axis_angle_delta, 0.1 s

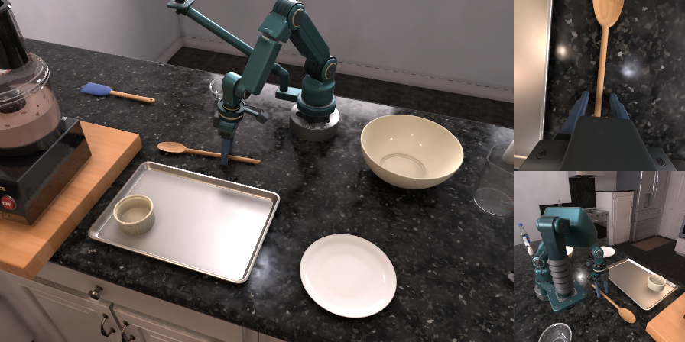R 220 -193 14, 1 -12 -99, -100 -10 0, 40. Camera 995 160 776, -68 -23 -70, -32 95 0

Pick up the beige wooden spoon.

gripper: 0.0
